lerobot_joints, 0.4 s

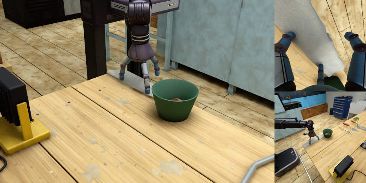R joints 44 167 169 3 -93 -73, 610 -518 866, 0 7 -100, 87 49 3, 138, tips 0 -77 146, 66 38 146, -65 41 146. Torso joints 631. Camera 1330 -1200 1369, -64 59 -49, 67 74 1
{"j1.pos": 43.7, "j2.pos": 166.9, "j3.pos": 168.8, "j4.pos": 2.9, "j5.pos": -92.8, "j6.pos": -72.9, "grip.pos": 97, "thumb_x.pos": 0.0, "thumb_y.pos": -77.4, "thumb_z.pos": 146.3, "index_x.pos": 66.0, "index_y.pos": 38.1, "index_z.pos": 146.3, "middle_x.pos": -65.3, "middle_y.pos": 40.7, "middle_z.pos": 145.9, "t1.pos": 630.5}

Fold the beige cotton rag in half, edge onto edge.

{"j1.pos": 46.9, "j2.pos": 190.9, "j3.pos": 192.8, "j4.pos": 3.3, "j5.pos": -93.4, "j6.pos": -76.1, "grip.pos": 96, "thumb_x.pos": 0.0, "thumb_y.pos": -75.9, "thumb_z.pos": 146.8, "index_x.pos": 66.3, "index_y.pos": 38.4, "index_z.pos": 146.2, "middle_x.pos": -65.9, "middle_y.pos": 38.0, "middle_z.pos": 146.5, "t1.pos": 630.0}
